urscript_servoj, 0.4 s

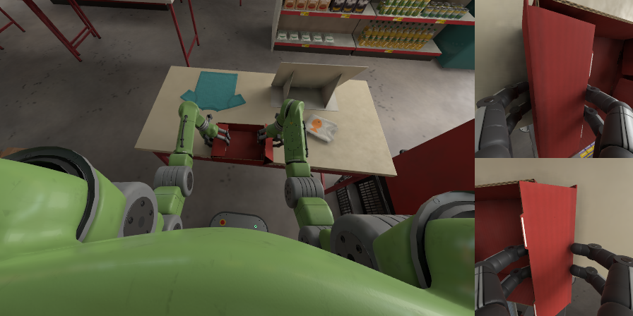R joints -6 -1 49 54 148 124 -128, 528 -102 55, 0 20 -98, 4 -98 -20, 51, tips 18 -36 136, 18 31 131, -18 32 131, -18 -35 135. L joints 8 -8 61 37 64 -114 121, 513 145 33, 1 -44 -90, 0 -90 44, 75, tips 18 46 146, 18 -45 146, -18 -44 146, -18 44 147. Torso joints 744. Base. Camera 88 5 769, 42 5 -90, 11 -99 0
servoj([-0.1019, -0.0209, 0.8526, 0.9364, 2.5895, 2.1670, -2.2255]) # right
rq_move(152) # right
set_thumb([0.018, -0.036, 0.136]) # right
set_index([0.018, 0.031, 0.131]) # right
set_middle([-0.018, 0.032, 0.131]) # right
set_ring([-0.018, -0.035, 0.135]) # right
servoj([0.1374, -0.1449, 1.0685, 0.6536, 1.1188, -1.9955, 2.1124]) # left
rq_move(103) # left
set_thumb([0.018, 0.046, 0.146]) # left
set_index([0.018, -0.045, 0.146]) # left
set_middle([-0.018, -0.044, 0.146]) # left
set_ring([-0.018, 0.044, 0.147]) # left
set_torso([0.744])
set_base([0.000, 0.000, 0.0000])

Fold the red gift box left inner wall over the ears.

servoj([-0.1028, -0.0082, 0.8252, 0.9281, 2.6279, 2.1442, -2.2118]) # right
rq_move(160) # right
set_thumb([0.018, -0.035, 0.135]) # right
set_index([0.018, 0.028, 0.135]) # right
set_middle([-0.018, 0.023, 0.134]) # right
servoj([0.1392, -0.1235, 1.0353, 0.6343, 1.1331, -1.9769, 2.0878]) # left
rq_move(134) # left
set_thumb([0.019, 0.041, 0.147]) # left
set_index([0.018, -0.037, 0.148]) # left
set_middle([-0.018, -0.041, 0.148]) # left
set_ring([-0.018, 0.045, 0.147]) # left
set_torso([0.743])
set_base([0.000, 0.000, 0.0006])
